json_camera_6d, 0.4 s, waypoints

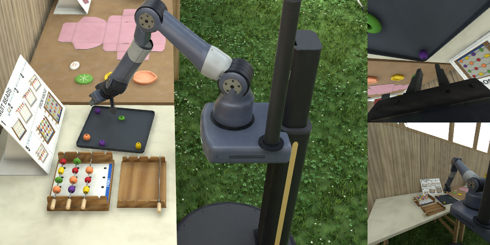R -363 -89 2285, -49 27 83, -73 39 -56, 34. Base. Camera 1376, 2 -80 -60
{"arm": {"position": [-0.363, -0.089, 2.285], "rotation": [0.474, 0.881, -0.010, -0.733, 0.388, -0.558], "gripper": 0.034}, "base": [0.000, 0.000, 0.000]}

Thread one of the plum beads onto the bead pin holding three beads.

{"arm": {"position": [-0.364, -0.089, 2.289], "rotation": [0.469, 0.883, 0.004, -0.733, 0.393, -0.555], "gripper": 0.034}, "base": [0.000, 0.000, 0.000]}
